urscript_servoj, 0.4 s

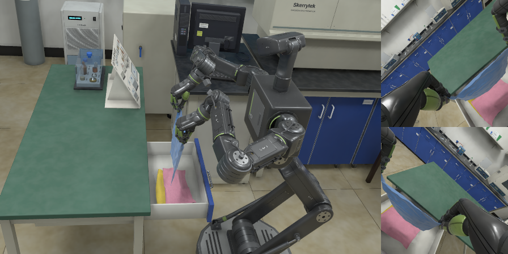R joints 94 46 -71 132 70 -96 75, 404 -126 1044, -1 1 -100, 99 10 -1, 0, tips 14 44 125, 21 51 126, 7 48 126, -10 43 56, -22 42 51. L joints 93 41 -72 131 67 -97 79, 406 98 1040, 1 -1 -100, -99 12 -1, 0, tips 13 -43 124, 21 -50 126, 5 -47 125, -10 -43 56, -22 -42 51. Torso joints 384. Base. Camera 617 1334 1918, -15 -82 -55, -99 12 9
servoj([1.6386, 0.8060, -1.2433, 2.2993, 1.2268, -1.6815, 1.3175]) # right
rq_move(255) # right
set_thumb([0.014, 0.044, 0.125]) # right
set_index([0.021, 0.051, 0.126]) # right
set_middle([0.007, 0.048, 0.126]) # right
set_ring([-0.010, 0.043, 0.056]) # right
set_little([-0.022, 0.042, 0.051]) # right
servoj([1.6304, 0.7119, -1.2620, 2.2863, 1.1732, -1.6989, 1.3724]) # left
rq_move(255) # left
set_thumb([0.013, -0.043, 0.124]) # left
set_index([0.021, -0.050, 0.126]) # left
set_middle([0.005, -0.047, 0.125]) # left
set_ring([-0.010, -0.043, 0.056]) # left
set_little([-0.022, -0.042, 0.051]) # left
set_torso([0.384])
set_base([0.000, 0.000, 0.0000])

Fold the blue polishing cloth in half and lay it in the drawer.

servoj([1.6070, 0.8129, -1.2562, 2.3637, 1.2320, -1.6965, 1.3728]) # right
rq_move(254) # right
set_thumb([0.018, 0.070, 0.114]) # right
set_index([0.020, 0.036, 0.119]) # right
set_middle([0.004, 0.037, 0.119]) # right
set_ring([-0.010, 0.042, 0.056]) # right
servoj([1.5969, 0.7184, -1.2743, 2.3526, 1.1774, -1.7139, 1.4320]) # left
set_thumb([0.017, -0.067, 0.114]) # left
set_index([0.020, -0.035, 0.119]) # left
set_middle([0.005, -0.037, 0.119]) # left
set_little([-0.021, -0.042, 0.051]) # left
set_base([0.000, 0.000, -0.0001])
